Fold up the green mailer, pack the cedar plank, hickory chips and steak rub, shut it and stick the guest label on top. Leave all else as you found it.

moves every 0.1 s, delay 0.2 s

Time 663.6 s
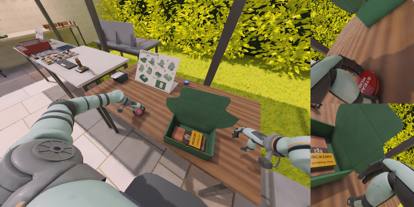C546 R585611296500600505493495600039t513514604i518565606m504565605e619594209 L465652373509600501402509484049t513492605i518431606m503431605e405577316 E526542

hold
L500490499
L500480499
L501470499e493479502
L500462499e491474501
L500454499e490471499
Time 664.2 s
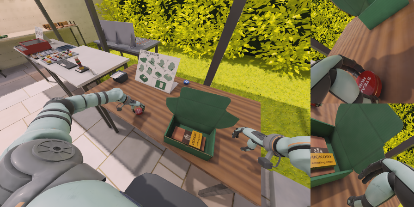C546 R585611296500600505493495600039t513514604i518565606m504565605e619594208 L465647373509600501402509484049t513492605i518431606m503431605e404575316 E526542

L501449498500500500500e491470499
L505451494500498500500e491470497
L510457489500495500500
L519468479500491500500
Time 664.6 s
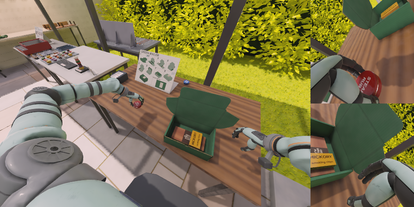C546 R585611296500600505493495600039t513514604i518565606m504565605e619594208 L465627373508600502402508483049t513492605i518431606m503431605e400562316 E526542

L528480470500487500500
L534487464500485500500
L537490460499484500500
L538491458499483499500
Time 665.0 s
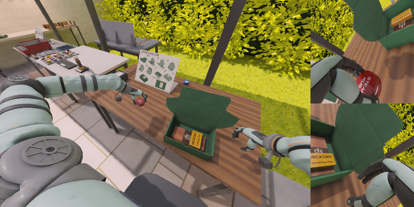C546 R585611296500600505493495600039t513514604i518565606m504565605e619594209 L475616363507600503406508468049t513492605i518431606m503431605e396550313 E526542

L538491460500482499500
L539492464500482499500
L541494467500482499500
L544496470500482499500
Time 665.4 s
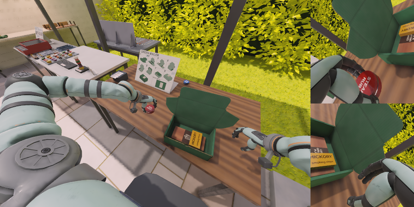C546 R585611296500600505493495600039t513514604i518565606m504565605e619594209 L491613346506600505417508445049t513492605i518431606m503431605e399548316 E526542

L546497473500482499500
L548499476500482499500e566525527
L549501479500482500500
L550501480500482500500
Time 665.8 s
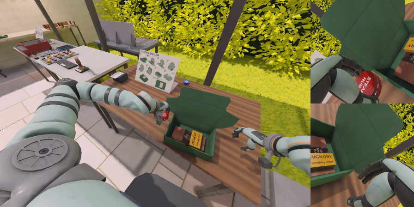C546 R585611296500600505493495600039t513514604i518565606m504565605e619594209 L511612333506600506434508425049t513492605i518431606m503431605e416561327 E526542

L547501481501484500500
L529500488501490500500
hold
hold
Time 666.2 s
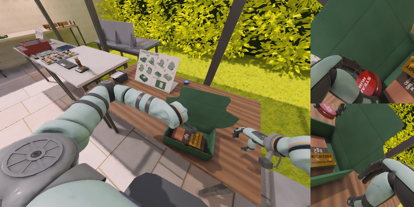C546 R585610295500600505493495600039t513514604i518565606m504565605e618593209 L531613325504600508454508411049t513492605i518431606m503431605e448568333 E526542

hold
hold
hold
L500499500
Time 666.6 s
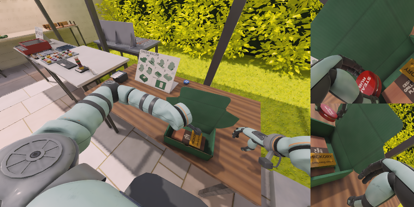C546 R585610295500600505493495600039t513514604i518565606m504565605e619593209 L532613325504600508456509411049t513492605i518431606m503431605e452569333 E526542

L499499500
hold
hold
hold
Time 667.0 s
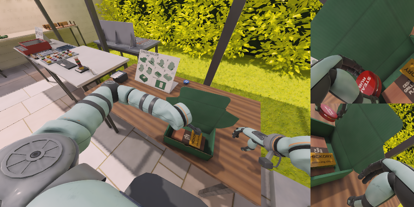C546 R585610295500600505493495600039t513514604i518565606m504565605e619593209 L532613326504600508456509411049t513492605i518431606m503431605e451569333 E526542

L500519501
L500539502
L500543501
L500538501e500520492
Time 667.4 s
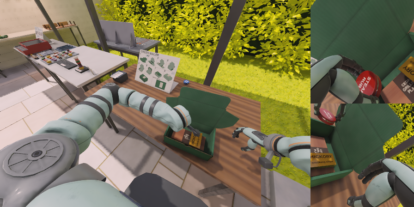C546 R585610296500600505493495600039t513514604i518565606m504565605e619593209 L532619326504600508456508411049t513492605i518431606m503431605e451571333 E526542

L500536502e500516493
L500534501e501516493
L500530501e501515494
L499525501t502479497i499513498m501509498e501512495
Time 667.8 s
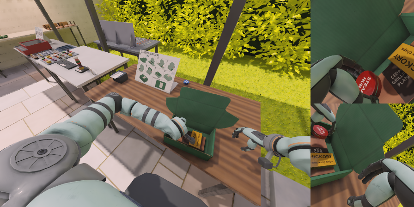C546 R585611296500600505493495600039t513514604i518565606m504565605e619594209 L533637327504600508456509411049t513492605i518431606m503431605e451581329 E526542

L499518500e501508496
L500511500
L499505500
hold
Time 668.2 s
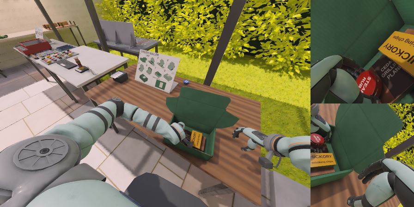C546 R585610296500600505493495600039t513514604i518565606m504565605e619594209 L533647328504600508456509411049t513493605i518431605m504431605e451586327 E526542

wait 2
Lt500489499i499507499m500504499
Lt500499500i500500501m500501500
Lt500501500i500499500m500499500
Lt500501500i500498500m500498500
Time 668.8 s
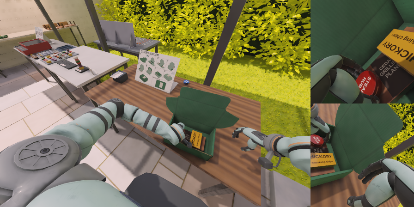C546 R585611296500600505493495600039t513514604i518565606m504565605e619594209 L533648328504600508456509411049t513493605i518431605m504431605e451587326 E526542

Lt500501500i500498500m500498500
Lt500502500i500497500m500497500
Lt500508500i500492500m500492500
Lt500506500
hold
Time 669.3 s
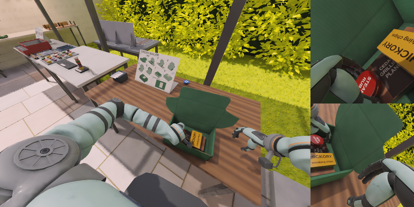C546 R585611296500600505493495600039t513514604i518565606m504565605e619594209 L533648328504600508456509411055t513496605i518428606m503428605e451587326 E526542

Lt499500500m500498500
hold
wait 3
L499489499
L499471498
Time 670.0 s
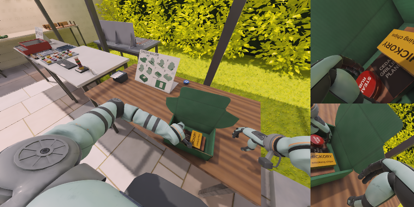C546 R585611296500600505493495600039t513514604i518565606m504565605e619594209 L533648328504600508456509411067t513501605i518421606m503421605e451587326 E526542

L498458497e499482508
L498454496e500478509
L498453496e501477509
L498451496e502475509
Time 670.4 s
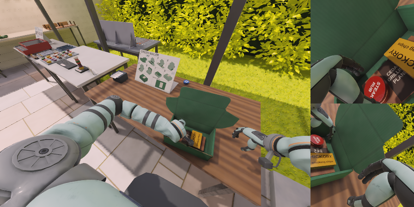C546 R585611296500600505493495600039t513514604i518565606m504565605e619594209 L532638327504600508456509411067t512501605i518421606m503421605e451583328 E526542

L493456499500504500500t500495500i500504500m500505500
L486466502501512500500t500489500i500510500m500511500
L478478505502521501500t500492500i500506500m500507500
L471489508502528501500t500495500i500502500m500501500
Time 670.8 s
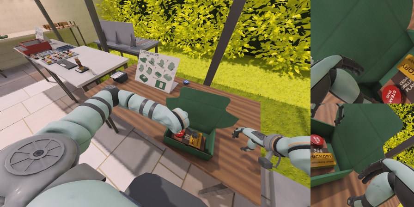C546 R585611296500600505493495600039t513514604i518565606m504565605e618594209 L531618326504600508453509412065t513500605i518422606m503422605e449572332 E526542

L467496510502532500500t500500499i500500499m500502500
L467497511503534500500t500501500m500501500
L467497511503534501500t500492500i500506500m500505500
L468497511503534500500t500497500i500503500m500502500
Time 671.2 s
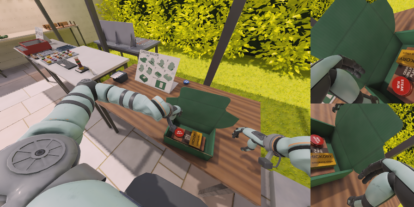C546 R585611296500600505493494600039t513514604i518565606m504565605e619594208 L520612330507599509423511437051t513492605i518428606m503428605e427564331 E526542

L472497512502533500500t500495499i500504500m500502499
L476496514502530500500t500501500i500501500m500500499
L480495517502528499500
L485494521502529499500i500499500e497505498
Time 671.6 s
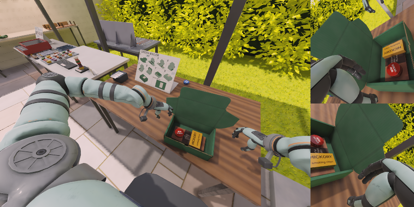C546 R585611296500600506493494600039t513514604i518565606m504565605e619594209 L507611334510599509402512483043t513488604i518432605m503432605e409551324 E526542

L489494524502532498500m500500501
L493493526502534497500
L497491529502534497500
L500491530502534497500
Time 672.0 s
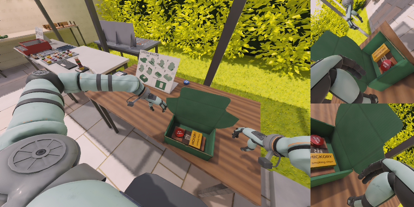C546 R585611296500600506493494600039t513514604i518565606m504565605e619594209 L500610344516599506405513527045t513489605i518432605m503432605e407551323 E526542

L501491531502534498500e546518520
L501491531502533498500e554518518
L501492528502529499500e559520514
L501495516502518500500e541514507
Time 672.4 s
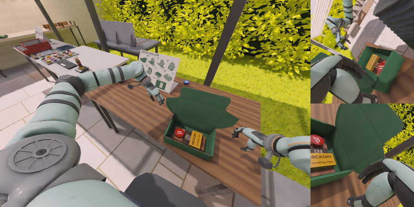C546 R585611296500600505493495600039t513514604i518565606m504565605e619594208 L499606357522597499432516571045t513489605i518432605m503432606e421559329 E526542

hold
hold
hold
L499499499
